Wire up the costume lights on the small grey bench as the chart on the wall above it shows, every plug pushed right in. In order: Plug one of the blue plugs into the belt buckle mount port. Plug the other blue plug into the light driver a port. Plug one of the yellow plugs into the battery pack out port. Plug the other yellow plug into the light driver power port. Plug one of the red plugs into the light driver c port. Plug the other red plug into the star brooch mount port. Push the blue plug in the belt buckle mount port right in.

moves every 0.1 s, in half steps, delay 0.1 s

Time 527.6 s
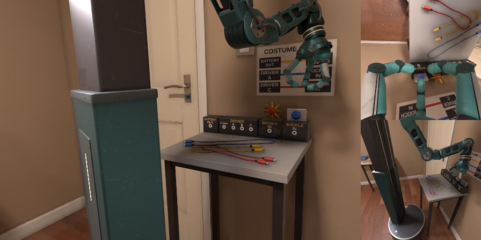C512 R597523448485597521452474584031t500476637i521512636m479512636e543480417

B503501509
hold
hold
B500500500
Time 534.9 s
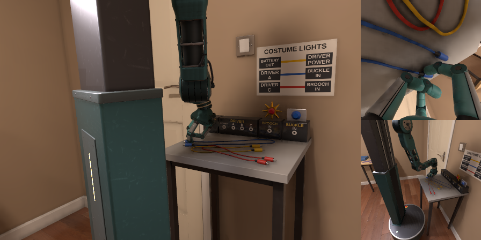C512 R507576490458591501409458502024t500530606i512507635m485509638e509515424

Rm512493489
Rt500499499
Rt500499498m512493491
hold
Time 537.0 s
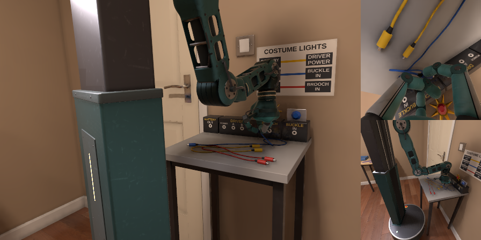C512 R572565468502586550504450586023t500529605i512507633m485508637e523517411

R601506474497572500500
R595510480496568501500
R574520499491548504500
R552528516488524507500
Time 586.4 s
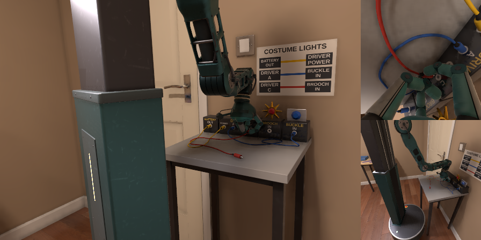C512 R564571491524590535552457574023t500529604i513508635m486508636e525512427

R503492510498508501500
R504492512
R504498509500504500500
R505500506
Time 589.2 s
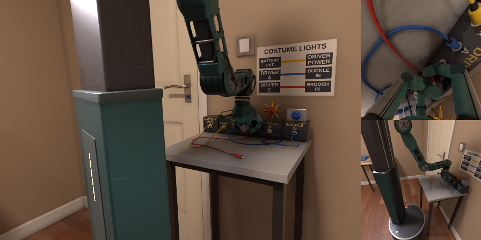C512 R567571496529586542550449570020t500529604i512507633m488507633e525512428

R510500513
R510496513
R511494514
R511496514
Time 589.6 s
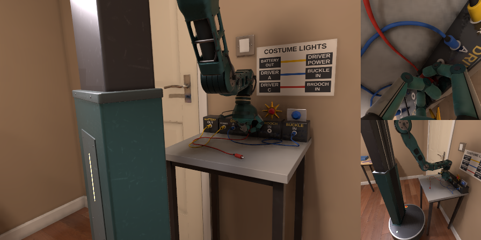C512 R568571498529586542550449570020t500528604i511507633m488507633e526510430

R510498513
R508498514
R508496514
R510496513
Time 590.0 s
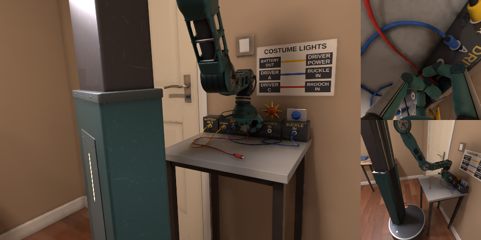C512 R568571498529586542549449570020t500529604i511507633m488507633e527510430

R511496512
hold
R510496513
hold
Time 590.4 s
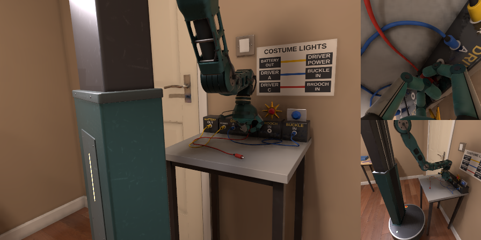C512 R568571498529586542549449570020t500529604i511507633m488507633e527510430

R508498511
R504500505
R498500497
R495502494
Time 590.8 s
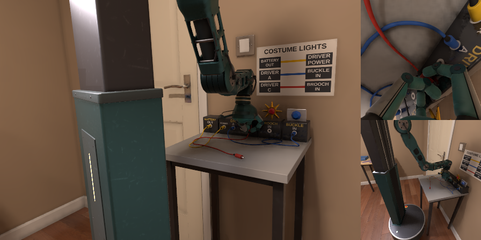C512 R568571498530586542549448570020t500528604i512507633m488507633e526511430

R495502494
hold
hold
hold
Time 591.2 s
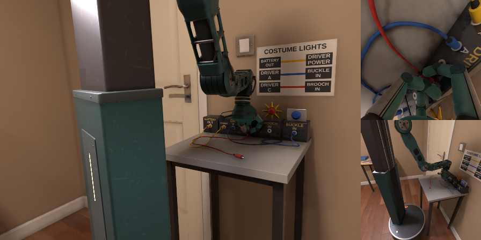C512 R567571497530586542549448570020t500529604i512507633m488507633e525511428

Rt500501502i506504503m493504503
Rt500501503i511506505m489506505
Rt500501502i514508508m486508508
Rt500500498i509505506m492505506
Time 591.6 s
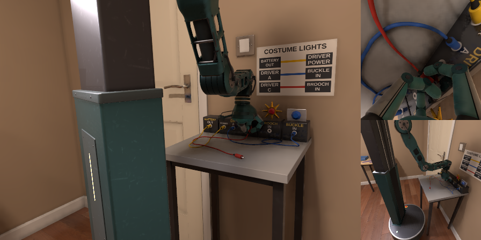C512 R567571497530586542550449570028t500529606i516509636m483510636e525511428

Ri499499504m502499504
Ri493496502m507496502
Ri493496502m507496502
Ri494497503m504497503
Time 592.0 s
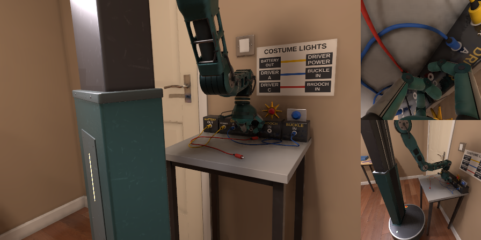C512 R567571497530586542549449570035t500529604i521512642m479512642e525511428

Rt500500501i499500503m501500503
Rt500500502i502501504m498501504
Rt500500502i504502504m497502504
Rt500500502i504502504m497502504
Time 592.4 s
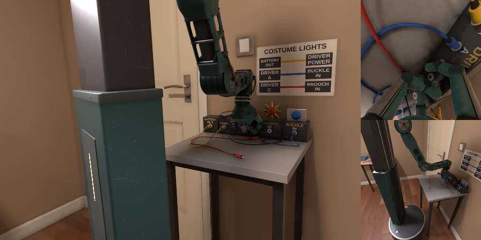C512 R567571497530586542550449570031t500529605i518510647m481511647e525511428

R502498499t500500501i504502504m497502504
R500488497i504502504m497502504
R498476497i505503504m497502504
R496462495i505503504m496502504
R495456494i506503503
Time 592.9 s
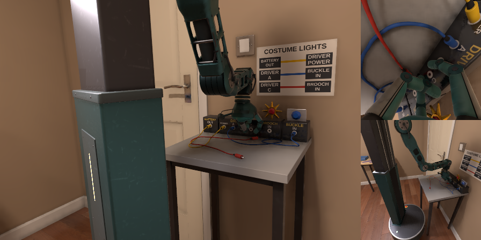C512 R567569496530586542550449570039t500530607i523513653m477513653e525512428

R496470495i503502501m500500499
Ri499500499m502499498
Ri497498498m502499498
R500500500i497498498
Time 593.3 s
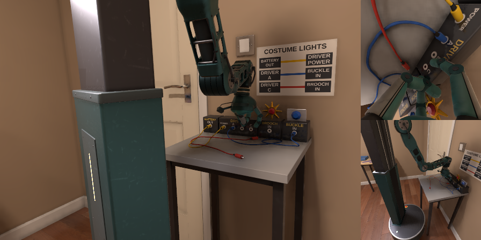C512 R566563495530586542550449570042t500529607i527515654m476514653e525512427

R499498498t500489511i495497489m503498490
R496488495503500498500t500463526i497498486m501499486
R496480491506500495500t500452526
R492484486510500493500t500462516i500500492m500500492
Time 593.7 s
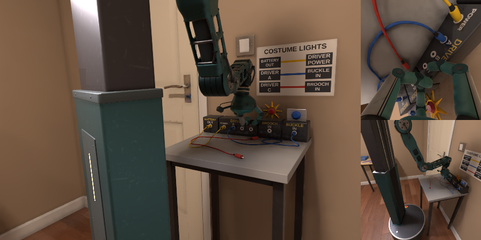C512 R566561495530585543549447569019t500506626i521512642m479512642e524512427

R492492483510498493500t500480506
R494498489
hold
hold
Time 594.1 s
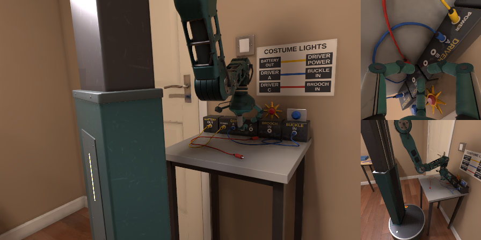C512 R565559492533581548546442567030t500477637i521512636m480512636e521515421

hold
R500500500t500505505
Rt500507508
Rt500513502
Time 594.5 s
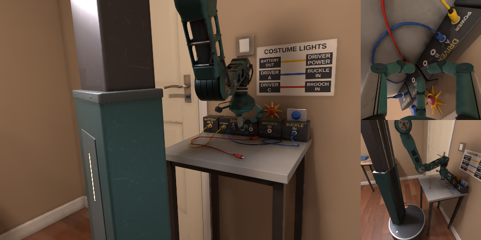C512 R565559493533582547546442567029t500479640i521512636m480512636e521515421

Rt500521489
Rt500521488
Rt500520486
Rt500518484
